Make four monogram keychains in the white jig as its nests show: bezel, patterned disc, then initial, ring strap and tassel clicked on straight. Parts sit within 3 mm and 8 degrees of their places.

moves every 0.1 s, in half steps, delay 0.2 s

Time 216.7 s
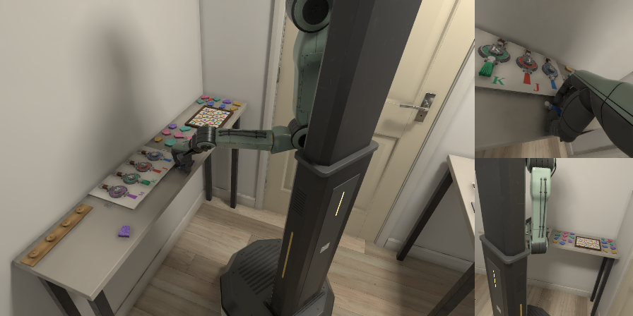C537 R447694492488599504438490578009t522536628i523576631m508553589r487548580e562636473

Rt500504500i501494499
Rt500504500
Ri500495500
Ri500496500
Rt500502500i500496500
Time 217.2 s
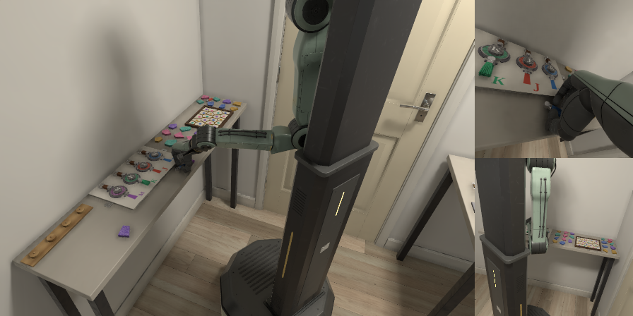C537 R447694492488599504438490578003t522540628i524571630m508553589r487548580e562636473

Rt500500501i500500501
Rt500501499i500498499m500500499r500500499
Rt501504497i501496497m500500496r500500497
R500502500t501506496i501494496r500500496
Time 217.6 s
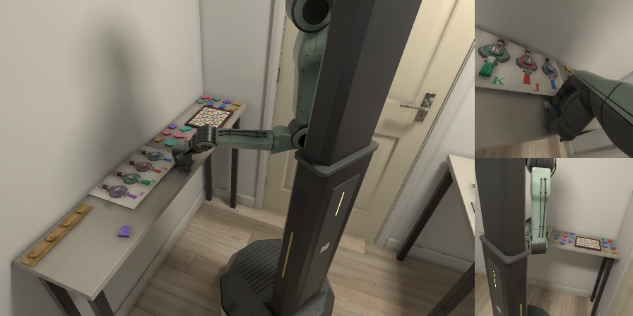C537 R447694492488599504438490578001t522541629i524568631m508553589r487548580e562636473

Rt501506497m500500496r500500496
Rt501507497i501494497m500500496r500500496
Rm500500496r500500497
Rm500500496r500500497
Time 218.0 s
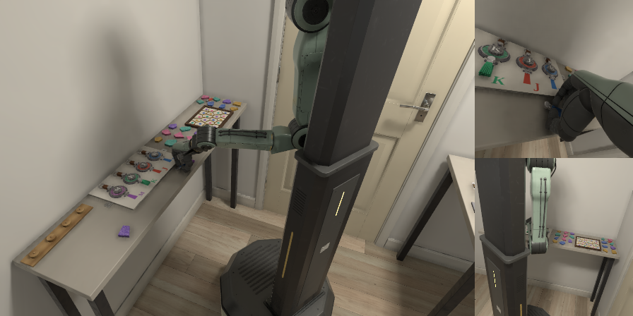C537 R447694492488599504438490578001t522540628i525568630m508553585r487548576e562636473

Rm500500496r500501497
hold
Rm500500497r500501497
R500494500
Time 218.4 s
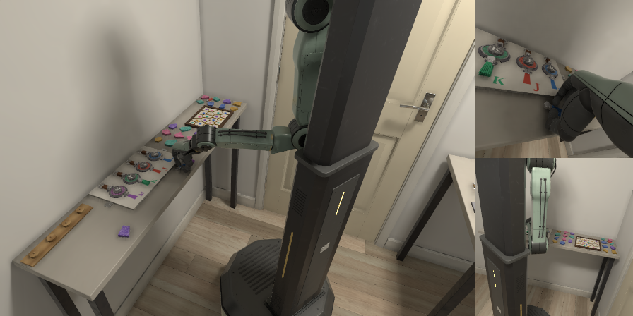C537 R447694492488599504438490578001t522540628i525568630m508553580r487549572e562636473

R500482500m500501498r500501498
R496466502500508500500
R490454507500520500500m500501499r500502499
R482456510500532500500
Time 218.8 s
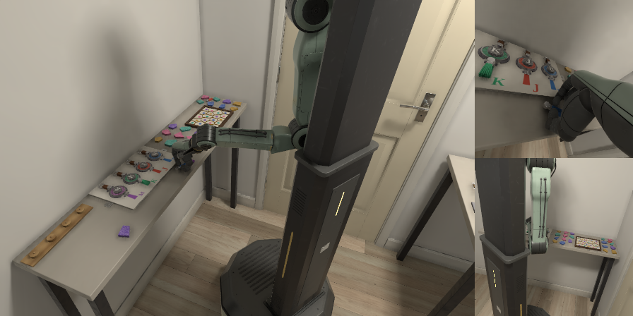C537 R447692492488599504438490578001t522540628i525568630m508553577r487550569e563636473

R476472515500544500500
R470488517502550499500
R469496518501552497500
R470500517499554498500
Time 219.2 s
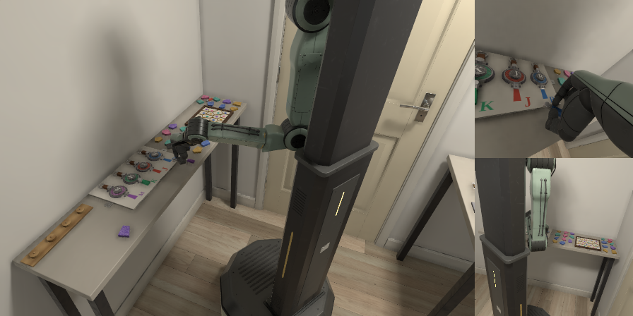C537 R444684494489599506457490590001t522540628i525568630m508554576r487552568e553637473

R470502517500554500500
R471502519502552499500
R469504518499552498500
R472508517499550498500
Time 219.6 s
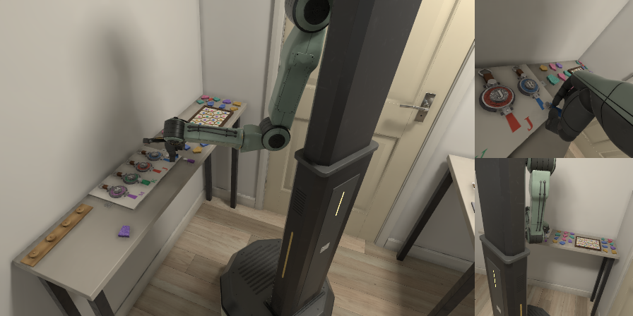C537 R438684498492599510496490599001t522540628i525568630m508554576r487552568e534636471

R476512515500544500500
R483516512500532500500
R492522508500518500500
R497520503
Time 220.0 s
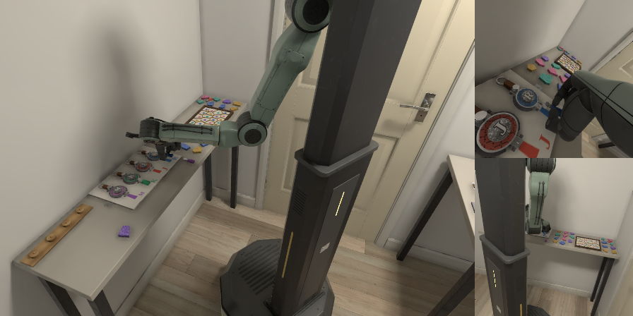C537 R432686502496599512532490594001t522540628i525568630m508554576r487552568e514630470

R500508500500502500500
hold
R499500498
hold
